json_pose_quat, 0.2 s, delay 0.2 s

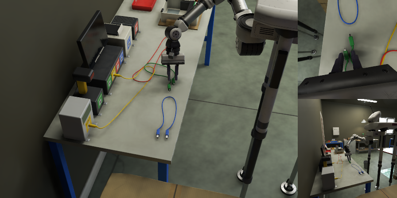R 579 -5 33, -12 40 -91, 92 38 5, 24. Base. Camera 203 1445 1314, 24 -68 -69, -95 -31 -2
{"arm": {"position": [0.579, -0.005, 0.033], "rotation": [0.162, -0.540, -0.814, -0.136], "gripper": 0.024}, "base": [0.000, 0.000, 0.000]}

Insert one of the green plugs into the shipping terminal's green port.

{"arm": {"position": [0.577, -0.005, 0.018], "rotation": [0.173, -0.541, -0.814, -0.119]}}
